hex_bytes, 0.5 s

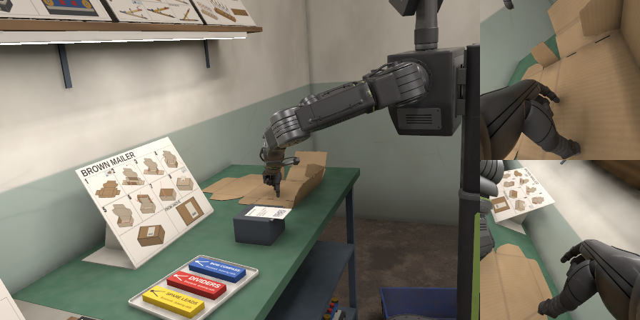R 101 338 1668, -46 89 4, -87 -45 -19, 48, tips 13 -2 104, 12 81 105, 5 37 63, -8 34 56, -18 33 50. L 89 504 1527, 0 100 0, 6 0 -100, 48, tips 11 2 104, 13 -81 105, 5 -36 62, -8 -34 56, -18 -33 50. Base. Camera 517, -2 24 97, 100 9 0

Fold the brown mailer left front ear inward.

B2D5858F7BE89CE55B667800800800800800800800800800800800800800800800800800800800800800982800800800800800800800800800800800800800800800800800800
